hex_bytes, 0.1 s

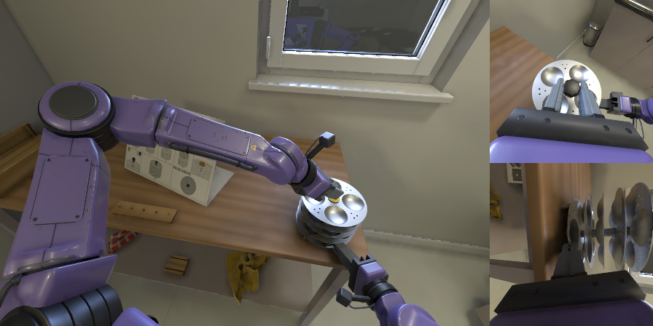R 265 561 277, -22 32 92, -7 -95 31, 4. L 222 398 355, 75 63 22, 29 0 -96, 30. Base. Head 27 41. Camera 1413, 0 66 75, 100 0 0

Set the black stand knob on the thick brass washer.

800800800800800800FF88027FA81D800800800FF5800800800800800
